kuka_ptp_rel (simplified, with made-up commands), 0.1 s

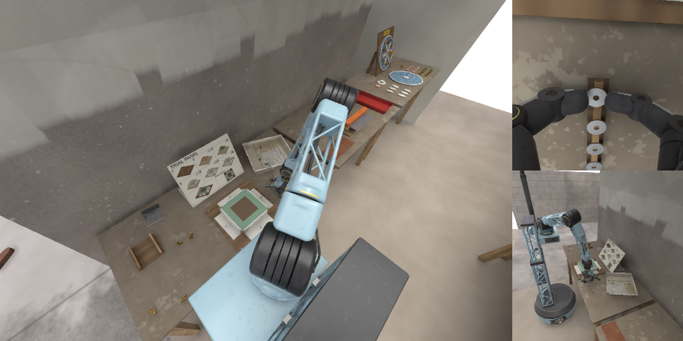R joints 67 66 14 112 -83 10 20, 390 -440 14, 5 0 -100, 100 1 5, 16, tips 0 -22 158, 30 121 160, 0 18 160, -30 125 157. Torso joints 785. Base. Head -43 50. Camera -3 151 1082, 47 -44 -77, -68 -73 0

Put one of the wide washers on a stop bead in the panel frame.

GRIP(0.9)
SET_thumb({thumb_x 0.0, thumb_y 2.5, thumb_z 0.4})
SET_index({index_x 0.0, index_y -2.2, index_z 1.9})
SET_middle({middle_x 0.0, middle_y -1.0, middle_z 0.8})
SET_ring({ring_x 0.0, ring_y -1.1, ring_z 1.5})
